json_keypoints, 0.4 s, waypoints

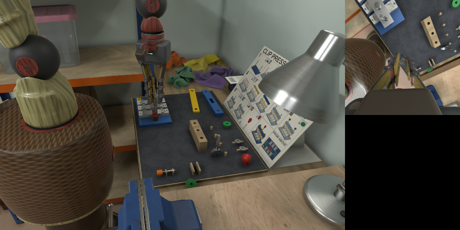R 363 -19 161, 0 -2 -100, 90 -44 1, 15. Camera 309 -720 551, 13 83 -55, 99 -15 0
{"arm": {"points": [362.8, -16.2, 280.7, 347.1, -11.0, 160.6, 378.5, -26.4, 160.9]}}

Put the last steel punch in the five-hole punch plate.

{"arm": {"points": [363.3, 129.2, 309.9, 350.2, 130.6, 189.8, 377.3, 125.9, 190.0]}}
